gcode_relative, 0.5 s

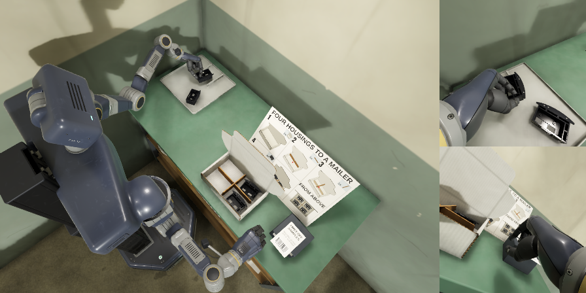R 317 -459 912, 68 0 -73, 73 0 68, 5, tips 15 32 124, 16 62 126, 7 43 74, -10 40 66, -22 39 59. L 640 292 894, -9 -49 -87, -98 18 0, 0, tips 15 -37 124, 17 -56 125, 6 -45 63, -10 -43 56, -22 -41 51. Base. Camera 93 -473 1906, 32 33 -89, 75 -66 2

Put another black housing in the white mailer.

T1 G91 G1 X-0.3 Y-0.3 Z-0.1 A0.0 B0.0 C0.0 S5.2
T2 G91 G1 X-22.5 Y-106.6 Z6.9 A-0.1 B0.4 C27.8 S0.0
